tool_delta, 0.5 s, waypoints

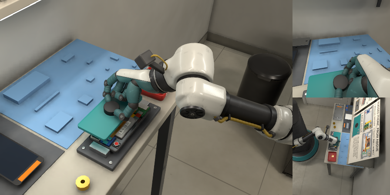R -55 493 482, -50 82 -30, -52 0 86, 18, tips 17 23 107, 17 69 108, 6 45 63, -10 43 56, -22 41 51. Base. Camera 548, 3 68 73, 100 -5 0

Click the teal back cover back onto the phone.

R479480502501500500485t500505498i501493498m500500500r500500500l501500500 B500500500
